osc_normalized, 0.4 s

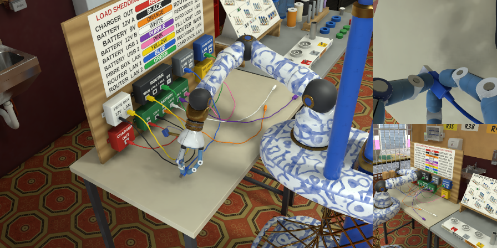R 370 354 53, -1 46 -89, -1 -89 -46, 10, tips 0 -10 144, 13 6 146, -13 6 145. Base. Camera -273 1089 975, 52 -61 -60, -80 -60 -8

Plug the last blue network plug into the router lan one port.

[-0.016, -0.195, 0.368, 0.011, -0.011, -0.572, 1.00, 0.000, 0.021, -0.011, -0.032, -0.010, -0.023, 0.031, -0.015, -0.017, 0.000, 0.000, 0.000]
